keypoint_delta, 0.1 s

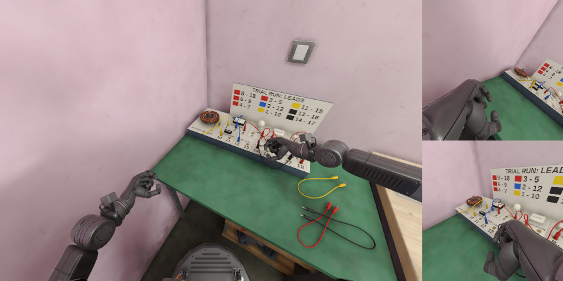R 230 469 386, -68 74 2, 3 0 100, 11, tips 18 28 106, 17 66 108, 6 43 74, -10 40 66, -22 39 60. L -197 496 270, 77 47 44, 50 0 -87, 11, tips 18 -28 106, 18 -66 108, 7 -43 74, -10 -40 66, -22 -39 59. Base. Head 0 45. Camera 1458, 0 71 70, 100 0 0

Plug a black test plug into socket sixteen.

R500500501499501504499501495t500500501i500500500m500500500r500500500l500500500 L499500501499501504503501496t500500500i500500500m500500500r500500500l500501500 B498499498 E500500
